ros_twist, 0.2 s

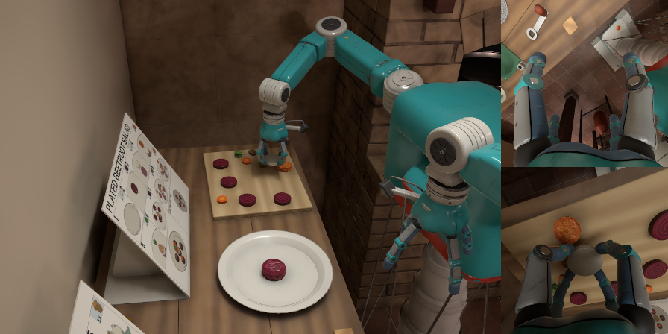R 367 -407 71, -1 0 -100, 92 39 -1, 46, tips 0 -29 123, 30 0 123, 0 31 123, -30 0 123. L 298 274 277, 0 0 -100, 0 -100 0, 126, tips 0 73 123, 73 0 123, 0 -73 123, -73 0 123. Base. Camera 730 781 835, -20 -82 -54, -97 24 0

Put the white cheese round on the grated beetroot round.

right_twist: {linear: {x: 0.064, y: 0.237, z: 0.003}, angular: {x: 0.00, y: 0.00, z: 0.00}}
right_gripper: {position: 0.031}
right_thumb: {thumb_x: 0.000, thumb_y: 0.000, thumb_z: 0.000}
right_index: {index_x: 0.000, index_y: 0.000, index_z: 0.000}
right_middle: {middle_x: 0.000, middle_y: 0.000, middle_z: 0.000}
right_ring: {ring_x: 0.000, ring_y: 0.000, ring_z: 0.000}
left_twist: {linear: {x: 0.000, y: 0.000, z: 0.000}, angular: {x: 0.00, y: 0.00, z: 0.00}}
left_gripper: {position: 0.126}
left_thumb: {thumb_x: 0.000, thumb_y: 0.000, thumb_z: 0.000}
left_index: {index_x: 0.000, index_y: 0.000, index_z: 0.000}
left_middle: {middle_x: 0.000, middle_y: 0.000, middle_z: 0.000}
left_ring: {ring_x: 0.000, ring_y: 0.000, ring_z: 0.000}
cmd_vel: {linear: {x: 0.000, y: 0.000}, angular: {z: 0.00}}
